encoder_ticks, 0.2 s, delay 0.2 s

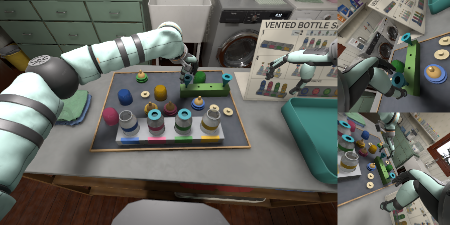R joints 69 97 -46 119 118 -67 27, 470 -283 215, 0 0 -100, 82 57 0, 56, tips 13 5 104, 17 74 105, 3 74 106. L joints 91 30 -69 74 88 -67 44, 610 -42 110, 0 0 -100, -76 64 0, 54, tips 13 -6 105, 18 -73 105, 3 -73 105. Torso joints 218. Base. Head 3 45. Camera 154 3 492, 59 4 -81, 6 -100 -1
2829,3149,1525,3399,3396,1282,2358,56,13,5,104,17,74,105,3,74,106,3078,2387,1267,2885,3052,1282,2548,54,13,-6,105,18,-73,105,3,-73,105,218,0,0,2048,2087,2560

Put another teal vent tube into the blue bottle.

2829,3149,1525,3399,3396,1282,2358,56,13,5,104,18,73,106,3,73,106,3071,2385,1265,2884,3043,1289,2548,52,13,-8,105,18,-70,105,3,-70,105,218,0,0,2048,2087,2560
